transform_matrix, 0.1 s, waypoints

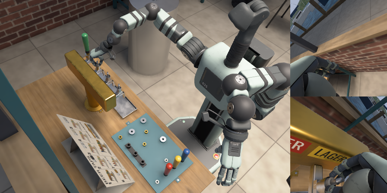R 476 -512 254, 1 0 -100, 81 -59 1, 11, tips 12 26 105, 20 50 106, 5 49 105, -8 35 50. L 498 302 542, 1 0 -100, -66 -75 -1, 81, tips 13 10 103, 18 -89 104, 3 -89 105, -11 -90 102. Base. Camera 862 337 1237, -39 -43 -81, -80 60 7
right matrix: 0.590 0.808 0.005 0.476 0.808 -0.590 -0.003 -0.512 0.001 0.006 -1.000 0.254; gripper: 0.011; thumb: 0.012 0.026 0.105; index: 0.020 0.050 0.106; middle: 0.005 0.049 0.105; ring: -0.008 0.035 0.050
left matrix: 0.750 -0.661 0.008 0.498 -0.661 -0.750 0.000 0.302 0.006 -0.006 -1.000 0.542; gripper: 0.081; thumb: 0.013 0.010 0.103; index: 0.018 -0.089 0.104; middle: 0.003 -0.089 0.105; ring: -0.011 -0.090 0.102
base: 0.000 0.000 0.000

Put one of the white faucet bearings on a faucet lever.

right matrix: 0.579 0.815 -0.002 0.476 0.815 -0.579 -0.004 -0.512 -0.004 0.001 -1.000 0.253; gripper: 0.000; thumb: 0.013 0.031 0.103; index: 0.020 0.048 0.106; middle: 0.005 0.047 0.104
left matrix: 0.748 -0.664 0.008 0.498 -0.664 -0.748 0.001 0.302 0.005 -0.006 -1.000 0.542
